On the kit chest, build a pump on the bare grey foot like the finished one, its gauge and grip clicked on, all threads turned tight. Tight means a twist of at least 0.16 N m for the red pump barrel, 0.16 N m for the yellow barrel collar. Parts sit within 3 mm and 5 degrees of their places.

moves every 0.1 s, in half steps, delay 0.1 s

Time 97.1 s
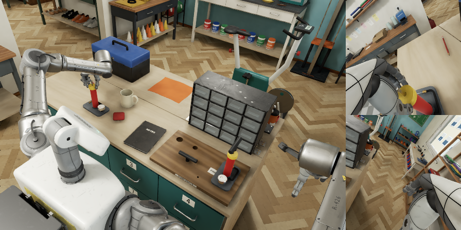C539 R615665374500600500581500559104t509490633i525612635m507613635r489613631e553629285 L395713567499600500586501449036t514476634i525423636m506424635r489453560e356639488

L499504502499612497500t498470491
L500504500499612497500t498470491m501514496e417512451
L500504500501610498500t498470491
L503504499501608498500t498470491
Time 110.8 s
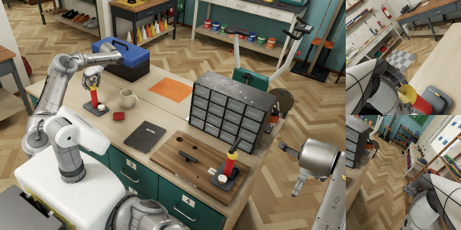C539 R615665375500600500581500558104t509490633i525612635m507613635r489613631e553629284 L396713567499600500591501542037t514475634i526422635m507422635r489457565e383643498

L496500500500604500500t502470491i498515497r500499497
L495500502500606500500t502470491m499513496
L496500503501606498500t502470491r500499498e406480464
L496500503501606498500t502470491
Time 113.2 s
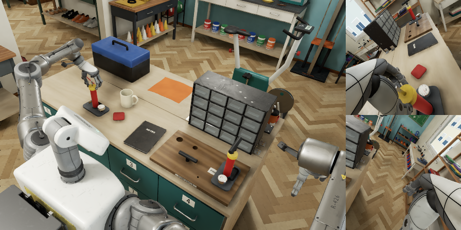C539 R614664375500600500581500558104t509490633i525612635m507613635r489613631e553629284 L396714568500600500402500517036t514475634i526422635m507423635r489453560e353655492

Lt501480495i498509498m500508498
Lt500495499i500502499m500502499
Lt500501500i500499500m500499500
hold
Li500499500m500499500
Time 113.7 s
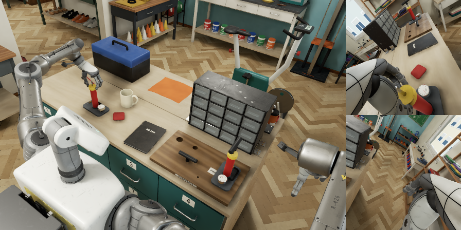C539 R614665375500600500581500558104t509490633i525612635m507613635r489613631e553629284 L396714568500600500402500517040t514478634i526421635m507422635r489453560e353655492

Lt500499500i500499500m500499500
Lt500502500i500496500m500496500
Lt500503499m500496500
Li500498500m500497500
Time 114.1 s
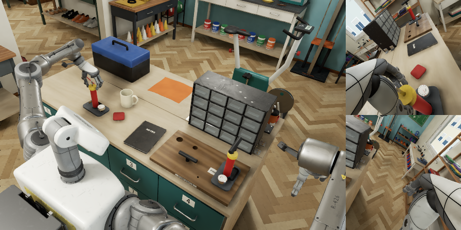C539 R614664375500600500581500558104t509490633i525612635m507613635r489613631e553629284 L396714567500600500402500517044t514480634i526419635m507420635r489453560e353655492

Lm501500500
L499498497500494500500t499503500i500498500m500498500r500502504
L498498499500474500500r500501506
L498496499500450500500t500502501m499497500r500501506
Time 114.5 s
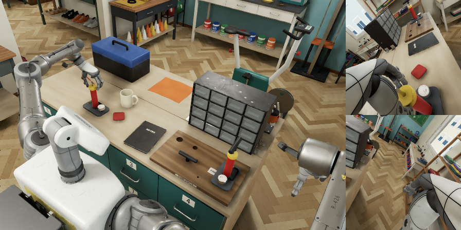C539 R615665375500600500581500558104t509490633i525612635m507613635r489613631e553629284 L396714568500600499400500509050t513483633i526416635m507417635r489455564e350654490

L496496498502422501500r500501506
L495496497502406501500r500502505
L496496495503410499500e446464449
L500496496504418497500r500501502
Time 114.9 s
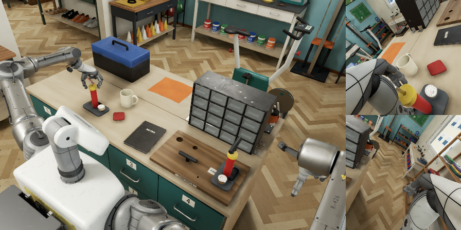C539 R614664374500600500581500558104t509490633i525612635m507613635r489613631e553629284 L395714567499600499414498449052t513484634i526416635m507415635r489456570e337647480

L501498498503422499500
L501500498501422498500
L502498496503422499500
L500498496503414499500
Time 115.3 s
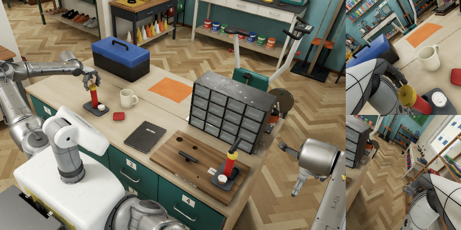C539 R614665375500600500581500558104t509490633i525612635m507613635r489613631e553630285 L395714567500600499458499409052t513484634i526416635m507415635r489457571e332645475

L501498498503406499500e522496518
L500498500502400501500
L500496500502396501500
L500498500501394503500e575494551
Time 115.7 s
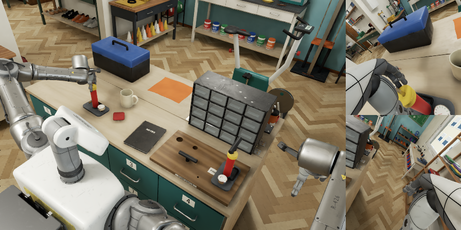C539 R614665375500600500581500558104t509490633i525612635m507613635r489613631e553629285 L396714567501600500530499405052t513484634i526416635m507415635r489457571e339645481

L498498499501394503500
L499496497499394502500
L499498497498394504500e605496549
L499498497498394504500
